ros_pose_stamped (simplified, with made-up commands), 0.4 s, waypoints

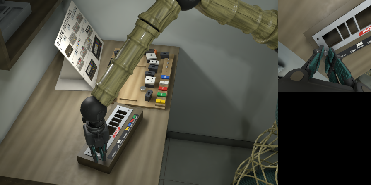R 889 -173 851, 0 0 -100, -100 6 0, 16. Base. Camera 1052 649 1868, -28 -70 -65, -93 36 0
pose: {position: {x: 0.8885, y: -0.1732, z: 0.8510}, orientation: {x: -0.686, y: 0.727, z: -0.003, w: 0.000}}
gripper: {position: 0.0159}
base: {forward: 0.0000, left: 0.0000, turn_left: 0.000}

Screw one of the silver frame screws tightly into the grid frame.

pose: {position: {x: 0.8807, y: -0.1766, z: 0.8470}, orientation: {x: -0.928, y: 0.374, z: -0.003, w: 0.001}}
base: {forward: -0.0001, left: 0.0000, turn_left: 0.000}
